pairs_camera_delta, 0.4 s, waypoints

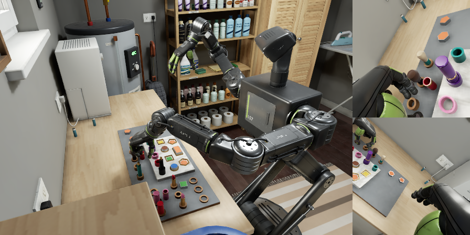R 36 -239 1190, 3 87 50, -91 23 -35, 96, tips 15 -12 123, 21 106 124, 4 106 125, -13 107 122, -28 104 102. L -128 148 965, 3 87 49, 92 16 -35, 30, tips 15 -24 124, 24 -69 126, 6 -70 125, -10 -40 66, -21 -39 59. Camera 674, -3 -87 -49

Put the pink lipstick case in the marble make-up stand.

R: position x=+0 y=+0 z=+1 rotation rx=+0.0 ry=+0.0 rz=-0.1 | L: position x=+10 y=-27 z=-40 rotation rx=-0.1 ry=+2.1 rz=+1.5 grip=+1 thumb thumb_x=+0 thumb_y=+0 thumb_z=+0 index index_x=+0 index_y=+0 index_z=+0 little little_x=+0 little_y=+0 little_z=+0
